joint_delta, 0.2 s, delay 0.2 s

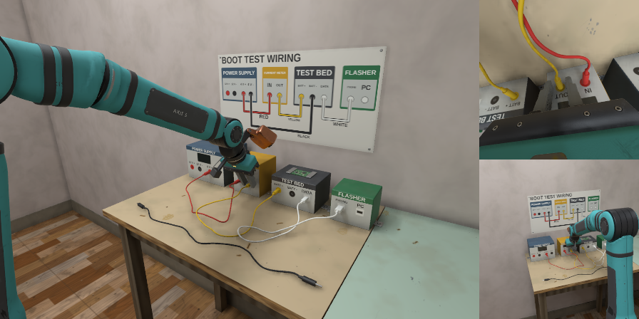R joints 4 4 111 2 35 -3, 776 -44 57, 49 -1 -87, 3 100 0, 25. Camera 56 -534 439, 76 56 -33, 58 -81 -3

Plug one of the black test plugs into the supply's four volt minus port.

R500466508551532401500
